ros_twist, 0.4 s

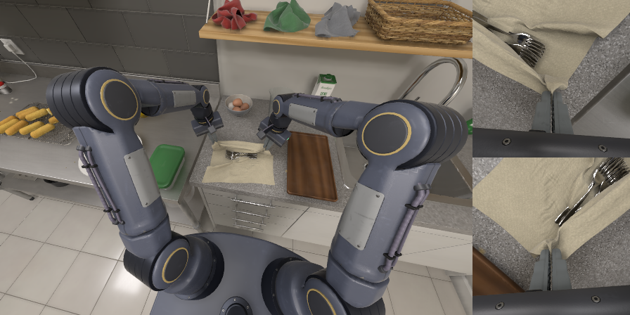R 522 -20 88, 9 14 -99, 52 84 16, 3. L 514 207 87, 9 -14 -99, -52 84 -16, 2. Base. Head 11 54. Camera 46 15 635, 58 12 -81, 20 -98 0

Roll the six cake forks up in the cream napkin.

right_twist: {linear: {x: 0.016, y: -0.002, z: 0.012}, angular: {x: 0.16, y: 0.22, z: -0.60}}
right_gripper: {position: 0.004}
left_twist: {linear: {x: 0.017, y: 0.002, z: 0.011}, angular: {x: -0.17, y: 0.24, z: 0.60}}
left_gripper: {position: 0.004}
cmd_vel: {linear: {x: 0.000, y: 0.000}, angular: {z: 0.000}}
head: {pan: 0.00, tilt: 0.00}
